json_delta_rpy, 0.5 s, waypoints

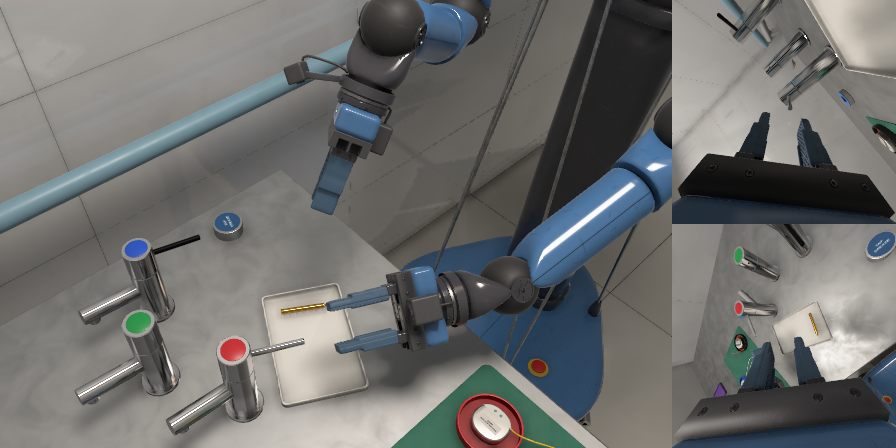R 558 -93 217, 58 7 -81, -62 -61 -49, 30. L 641 19 135, 87 -50 0, 39 68 -61, 40. Camera 947 293 777, -49 -46 -74, -69 72 1

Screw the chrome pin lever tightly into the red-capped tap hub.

{"right": {"position": {"x": 0.2, "y": -0.4, "z": -0.2}}, "left": {"position": {"x": -21.8, "y": 13.2, "z": 17.9}, "rotation": {"roll": -0.1, "pitch": -0.2, "yaw": 0.0}}}
